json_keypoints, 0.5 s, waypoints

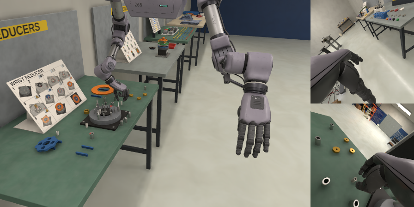R -20 -222 47, 0 0 -100, -34 94 0, 21, tips 16 29 125, 22 64 126, 5 64 126, -11 40 66, -27 38 59. L 593 425 300, 0 0 -100, -100 0 0, 96, tips 15 12 123, 26 -105 124, 5 -106 125, -16 -106 122, -40 -102 103. Base. Camera 1183 310 692, -86 -22 -46, -26 97 3
{"right": {"points": [-20.7, -222.8, 167.0, -13.4, -241.5, 47.0, -27.2, -203.3, 47.1], "thumb": [15.5, 28.8, 124.6], "index": [22.0, 64.4, 125.5], "middle": [5.0, 64.4, 125.6], "ring": [-11.3, 40.3, 65.6], "little": [-27.1, 37.7, 59.3]}, "left": {"points": [592.6, 424.6, 419.9, 534.6, 424.6, 299.9, 650.6, 424.6, 299.9], "thumb": [15.0, 12.0, 123.1], "index": [25.9, -105.4, 124.4], "middle": [5.0, -106.2, 125.3], "ring": [-16.1, -106.3, 121.7], "little": [-39.7, -102.0, 103.2]}, "base": [0.0, 0.0, 0.000]}

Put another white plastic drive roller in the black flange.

{"right": {"points": [-29.2, -226.1, 139.4, -22.0, -244.9, 19.3, -35.8, -206.5, 19.4], "thumb": [15.5, 28.9, 124.6], "index": [22.0, 64.0, 125.6], "ring": [-11.5, 40.3, 65.8], "little": [-27.3, 37.6, 59.4]}, "left": {"points": [592.5, 424.7, 419.9, 534.5, 424.7, 299.9, 650.5, 424.7, 299.9]}}
